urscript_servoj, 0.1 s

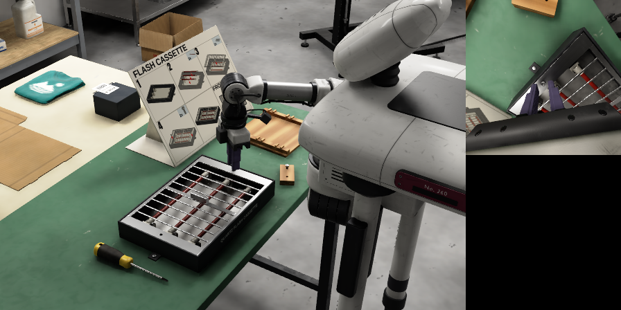R joints 82 97 -77 124 -77 97 -14, 605 -128 74, 1 0 -100, -85 53 0, 20. Torso joints 574. Base. Camera -221 1034 1020, 49 -68 -54, -81 -58 0
servoj([1.4387, 1.6905, -1.3384, 2.1679, -1.3410, 1.6867, -0.2528])
rq_move(209)
set_torso([0.574])
set_base([0.000, 0.000, 0.0000])

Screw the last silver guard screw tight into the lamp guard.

servoj([1.4350, 1.6718, -1.3289, 2.1718, -1.3538, 1.7034, -0.7006])
